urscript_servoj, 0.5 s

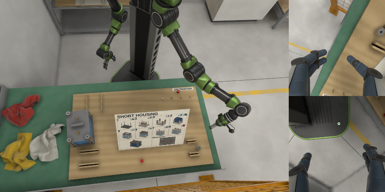R joints 1 -28 84 0 -95 -1, 127 -221 549, 0 0 -100, 100 0 0, 126, tips 0 -75 146, 12 74 147, -12 74 147. L joints 77 49 54 41 -110 85, 290 819 941, 1 0 -100, 87 -50 0, 50, tips 0 34 146, 12 -33 146, -12 -33 147. Torso joints 603. Base. Camera 850 555 2075, -37 -18 -91, -56 82 7
servoj([0.0101, -0.4899, 1.4596, -0.0060, -1.6663, -0.0093]) # right
rq_move(0) # right
set_thumb([0.000, -0.075, 0.146]) # right
set_index([0.012, 0.074, 0.147]) # right
set_middle([-0.012, 0.074, 0.147]) # right
servoj([1.3424, 0.8528, 0.9367, 0.7202, -1.9254, 1.4847]) # left
rq_move(153) # left
set_thumb([0.000, 0.034, 0.146]) # left
set_index([0.012, -0.033, 0.146]) # left
set_middle([-0.012, -0.033, 0.147]) # left
set_torso([0.603])
set_base([0.000, 0.000, 0.0000])

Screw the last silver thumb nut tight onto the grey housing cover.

servoj([0.0168, -0.4859, 1.4555, -0.0097, -1.6670, -0.0154]) # right
servoj([1.3383, 0.8495, 0.9460, 0.7192, -1.9271, 1.4907]) # left
set_thumb([0.000, 0.035, 0.146]) # left
set_base([-0.081, 0.102, -0.2375])
